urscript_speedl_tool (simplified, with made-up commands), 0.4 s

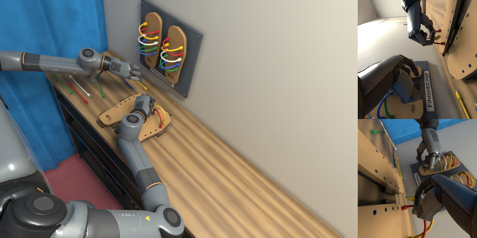R -18 705 660, 49 70 52, -22 -47 85, 0, tips 18 36 108, 24 51 110, 6 45 63, -14 43 56. L -86 644 794, 68 50 53, -72 31 62, 9, tips 17 -29 107, 25 -64 109, 6 -43 75, -13 -40 66. Base. Camera 779, 12 75 65, 99 -15 0

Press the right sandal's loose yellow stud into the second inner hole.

right: speedl(in_tool([-0.019, -0.001, 0.026, 0.06, -0.38, -0.62]), a=5)
right: rq_move(255)
right: set_thumb([0.000, 0.000, 0.000])
right: set_index([0.000, 0.000, 0.000])
right: set_middle([0.000, 0.000, 0.000])
right: set_ring([0.000, 0.000, 0.000])
left: speedl(in_tool([0.000, 0.000, 0.000, 0.00, 0.00, 0.00]), a=5)
left: rq_move(233)
left: set_thumb([0.000, 0.000, 0.000])
left: set_index([0.000, 0.000, 0.000])
left: set_middle([0.000, 0.000, 0.000])
left: set_ring([0.000, 0.000, 0.000])
set_base([0.000, 0.000, 0.000])
